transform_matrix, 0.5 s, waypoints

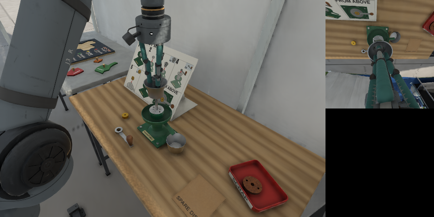R 580 101 263, 0 1 -100, 71 -70 0, 25. Base. Camera 252 -338 573, 49 60 -63, 77 -64 -1
matrix: 0.701 0.713 0.002 0.580 0.713 -0.701 0.008 0.101 0.007 -0.004 -1.000 0.263; gripper: 0.025
base: 0.000 0.000 0.000

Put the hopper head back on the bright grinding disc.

matrix: 0.701 0.713 0.004 0.580 0.713 -0.701 0.009 0.101 0.009 -0.004 -1.000 0.214; gripper: 0.016
